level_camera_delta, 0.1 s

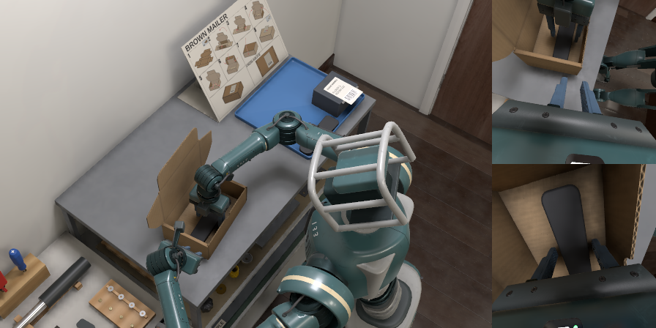R -83 1642 1014, 0 100 1, 88 1 -47, 66. L -123 1546 839, 29 78 55, 88 1 -48, 26. Base. Camera 1666, 1 80 60, 100 -2 0

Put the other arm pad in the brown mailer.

R501460500500500500500 L500500500 B500500500
